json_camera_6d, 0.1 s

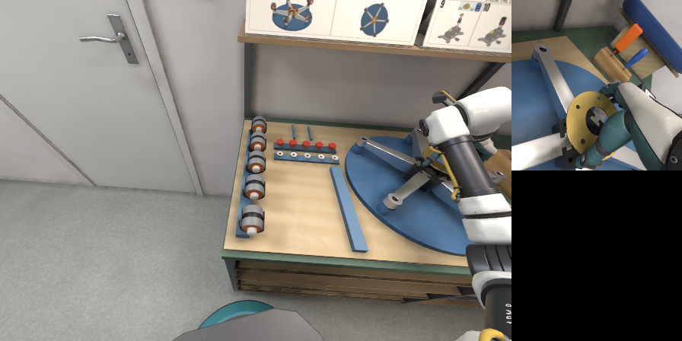R 575 -31 548, 0 63 77, 98 -16 13, 96, tips 15 -18 120, 22 112 121, 4 111 123, -12 107 121, -28 102 104. Base. Head -13 35. Camera 485, 5 -65 -76
{"arm": {"position": [0.575, -0.031, 0.548], "rotation": [-0.212, -0.755, 0.620, 0.977, -0.164, 0.134], "gripper": 0.096, "thumb": [0.015, -0.018, 0.120], "index": [0.022, 0.112, 0.121], "middle": [0.004, 0.111, 0.123], "ring": [-0.012, 0.107, 0.121], "little": [-0.028, 0.102, 0.104]}, "base": [0.000, 0.000, 0.000], "head": [-0.222, 0.614]}

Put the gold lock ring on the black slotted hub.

{"arm": {"position": [0.557, -0.023, 0.544], "rotation": [-0.245, -0.747, 0.618, 0.969, -0.183, 0.164], "gripper": 0.096, "thumb": [0.013, -0.013, 0.120], "index": [0.020, 0.106, 0.124], "middle": [0.004, 0.107, 0.124], "ring": [-0.011, 0.103, 0.122], "little": [-0.028, 0.103, 0.103]}, "base": [0.000, 0.000, 0.000], "head": [-0.222, 0.614]}
